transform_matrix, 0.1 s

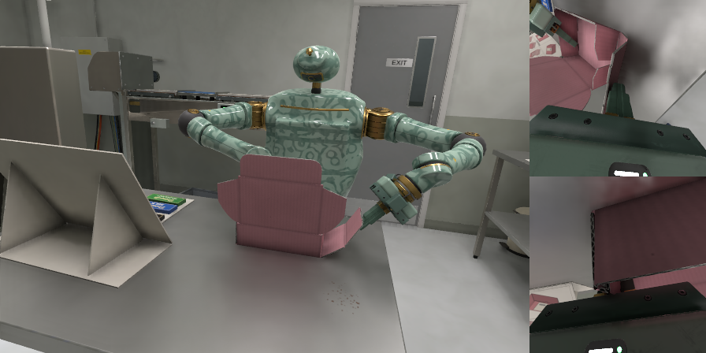R 583 -107 25, 63 2 -77, -3 100 0, 9. L 558 194 75, 19 -69 -70, -1 71 -70, 0. Base. Camera 1331 143 400, -93 -24 -28, -27 96 4
right matrix: -0.773 -0.027 0.634 0.583 -0.020 1.000 0.017 -0.107 -0.634 0.001 -0.773 0.025; gripper: 0.009
left matrix: -0.982 -0.011 0.188 0.558 -0.140 0.709 -0.691 0.194 -0.126 -0.705 -0.698 0.075; gripper: 0.000
base: 0.000 0.000 0.000

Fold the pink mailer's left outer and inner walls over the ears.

right matrix: -0.768 -0.021 0.640 0.584 -0.015 1.000 0.015 -0.107 -0.640 0.002 -0.768 0.014; gripper: 0.007
left matrix: -0.983 -0.005 0.182 0.560 -0.131 0.709 -0.692 0.192 -0.126 -0.705 -0.698 0.074
